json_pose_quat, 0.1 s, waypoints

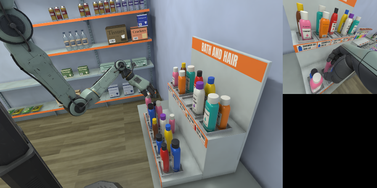R 610 -131 239, 36 -1 -93, -1 -100 0, 42, tips 19 26 149, 31 86 150, 8 87 150, -13 51 72. Base. Camera -33 -722 748, 60 62 -50, 66 -74 -12
{"arm": {"position": [0.610, -0.131, 0.239], "rotation": [0.002, 0.983, -0.007, 0.182], "gripper": 0.042, "thumb": [0.019, 0.026, 0.149], "index": [0.031, 0.086, 0.150], "middle": [0.008, 0.087, 0.150], "ring": [-0.013, 0.051, 0.072]}, "base": [0.000, 0.000, 0.000]}

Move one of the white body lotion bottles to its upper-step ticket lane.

{"arm": {"position": [0.557, -0.240, 0.234], "rotation": [0.028, 0.972, -0.142, 0.188], "gripper": 0.052, "thumb": [0.019, 0.021, 0.149], "index": [0.031, 0.091, 0.150], "middle": [0.008, 0.093, 0.150], "ring": [-0.013, 0.049, 0.079]}, "base": [0.000, 0.000, -0.001]}
